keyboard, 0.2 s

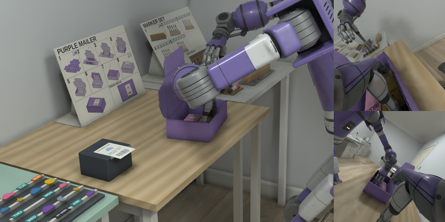R 158 616 2052, -16 92 -37, -35 -40 -84, 96, tips 16 -14 122, 21 108 123, 4 109 125, -12 109 120. L 111 740 1815, 0 100 2, -37 2 -93, 96, tips 15 12 123, 21 -100 126, 4 -98 125, -12 -99 122. Base. Camera 1548, -2 36 93, 100 5 0

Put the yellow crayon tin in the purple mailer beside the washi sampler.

L> x14 thumb 1 4 0 index 1 -1 0 middle 0 -2 1 ring -1 -2 -1
